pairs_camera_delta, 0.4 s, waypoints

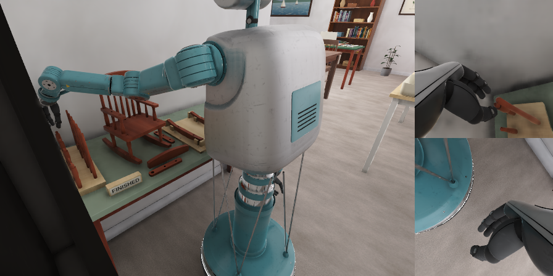R 403 305 1244, 49 87 -3, -55 34 76, 30, tips 15 24 124, 21 69 125, 4 69 125. L -620 -56 894, 1 87 49, 94 17 -30, 27, tips 15 -26 124, 24 -68 125, 6 -68 125. Base. Camera 1260, 0 -87 -49

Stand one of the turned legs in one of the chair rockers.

R: position x=+0 y=+0 z=+0 grip=+1 thumb thumb_x=+0 thumb_y=+0 thumb_z=+0 index index_x=+0 index_y=+0 index_z=+0 middle middle_x=+0 middle_y=+0 middle_z=+0 | L: position x=-1 y=+25 z=+13 rotation rx=+0.3 ry=+0.2 rz=+0.6 grip=+1 thumb thumb_x=+0 thumb_y=+0 thumb_z=+0 index index_x=+0 index_y=+0 index_z=+0 middle middle_x=+0 middle_y=-1 middle_z=+0 | base forward=+0 left=+0 turn_left=+0.0
